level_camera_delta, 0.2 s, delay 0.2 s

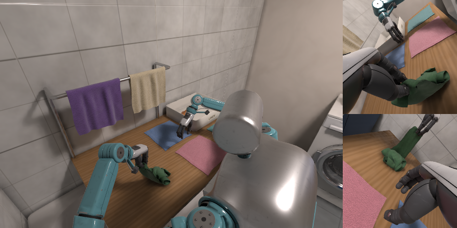R 75 645 830, -7 99 -8, -68 -11 -72, 50, tips 15 14 125, 21 79 125, 4 79 125. L -131 583 543, 8 99 15, -45 17 -88, 0, tips 15 -35 125, 22 -50 125, 4 -48 125. Base. Camera 762, -1 51 86, 100 1 0

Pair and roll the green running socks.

R500500500500500500501t500500500i500500500m500500499 L500487500500501500500t501487496i499507497m501503499
